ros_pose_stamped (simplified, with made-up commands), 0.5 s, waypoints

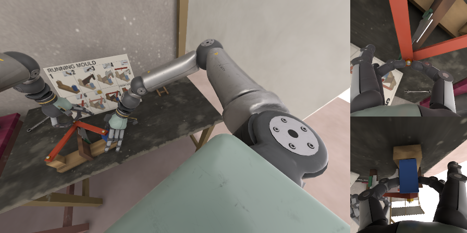R 539 30 71, 10 69 -71, -99 14 -1, 34, tips 0 -26 129, 23 87 141, 0 26 130, -23 77 145. L 687 125 113, 1 0 -100, -34 94 0, 10, tips 0 14 129, 23 -78 145, 0 -13 131, -23 -77 145. Base. Camera 115 -48 586, 48 -39 -79, -63 -78 0
right_pose: {position: {x: 0.5393, y: 0.0298, z: 0.0712}, orientation: {x: -0.609, y: 0.697, z: 0.247, w: 0.287}}
right_gripper: {position: 0.0344}
right_thumb: {thumb_x: 0.0000, thumb_y: -0.0265, thumb_z: 0.1286}
right_index: {index_x: 0.0230, index_y: 0.0866, index_z: 0.1413}
right_middle: {middle_x: 0.0000, middle_y: 0.0257, middle_z: 0.1305}
right_ring: {ring_x: -0.0230, ring_y: 0.0772, ring_z: 0.1455}
left_pose: {position: {x: 0.6867, y: 0.1253, z: 0.1133}, orientation: {x: -0.174, y: 0.985, z: 0.000, w: 0.003}}
left_gripper: {position: 0.0097}
left_thumb: {thumb_x: 0.0000, thumb_y: 0.0142, thumb_z: 0.1286}
left_index: {index_x: 0.0230, index_y: -0.0776, index_z: 0.1454}
left_middle: {middle_x: 0.0000, middle_y: -0.0132, middle_z: 0.1315}
left_ring: {ring_x: -0.0230, ring_y: -0.0774, ring_z: 0.1450}
base: {forward: 0.0000, left: 0.0000, turn_left: 0.000}

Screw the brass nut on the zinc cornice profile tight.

right_pose: {position: {x: 0.5339, y: 0.0008, z: 0.1015}, orientation: {x: -0.609, y: 0.697, z: 0.248, w: 0.287}}
right_gripper: {position: 0.0470}
right_thumb: {thumb_x: 0.0000, thumb_y: -0.0330, thumb_z: 0.1286}
right_index: {index_x: 0.0230, index_y: 0.1004, index_z: 0.1309}
right_middle: {middle_x: 0.0000, middle_y: 0.0316, middle_z: 0.1301}
right_ring: {ring_x: -0.0230, ring_y: 0.0982, ring_z: 0.1330}
left_pose: {position: {x: 0.6853, y: 0.1248, z: 0.1556}, orientation: {x: -0.174, y: 0.985, z: -0.002, w: 0.007}}
left_gripper: {position: 0.0389}
left_thumb: {thumb_x: 0.0000, thumb_y: 0.0308, thumb_z: 0.1286}
left_index: {index_x: 0.0230, index_y: -0.0977, index_z: 0.1334}
left_middle: {middle_x: 0.0000, middle_y: -0.0289, middle_z: 0.1306}
left_ring: {ring_x: -0.0230, ring_y: -0.0969, ring_z: 0.1338}
base: {forward: 0.0001, left: 0.0000, turn_left: 0.000}
